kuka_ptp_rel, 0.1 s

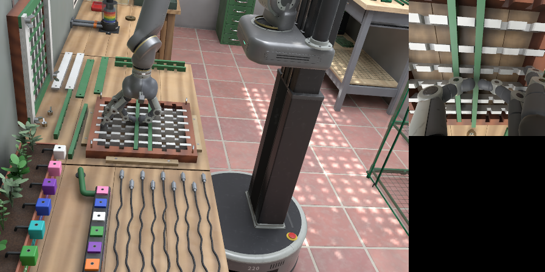R joints -11 51 15 112 -46 24 52, 507 194 818, 3 -2 -100, 100 1 3, 5, tips 0 -16 158, 30 106 171, 0 12 160, -30 106 170. Torso joints 849. Base. Camera 512 1468 1600, -16 -83 -54, -99 10 13

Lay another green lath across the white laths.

PTP_REL {A1 -0.23, A2 0.17, A3 -0.16, A4 -0.02, A5 -0.02, A6 -0.22, A7 0.26}
GRIP(0.0)
